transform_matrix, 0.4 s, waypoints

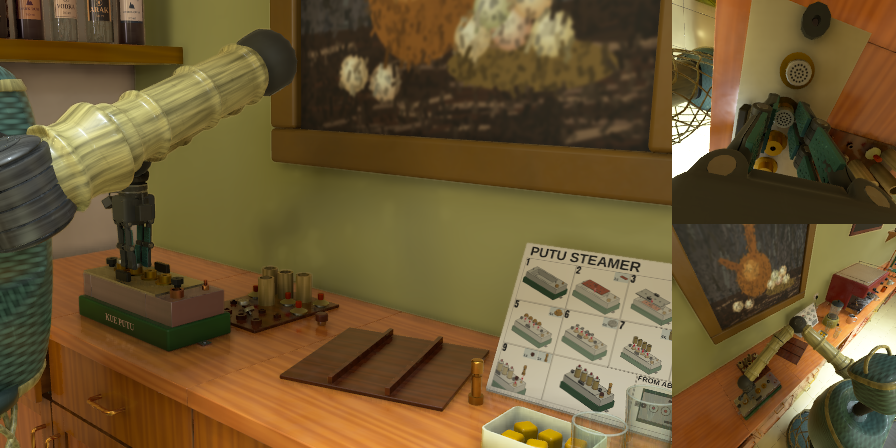R 545 283 141, -1 0 -100, 100 2 -1, 24. Base. Camera -324 -1175 536, 71 68 -19, 69 -72 1
matrix: -0.021 1.000 -0.006 0.545 1.000 0.021 0.000 0.283 0.000 -0.006 -1.000 0.141; gripper: 0.024
base: 0.000 0.000 0.000

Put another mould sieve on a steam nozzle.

matrix: -0.012 1.000 -0.005 0.545 1.000 0.012 0.002 0.283 0.002 -0.005 -1.000 0.141; gripper: 0.036
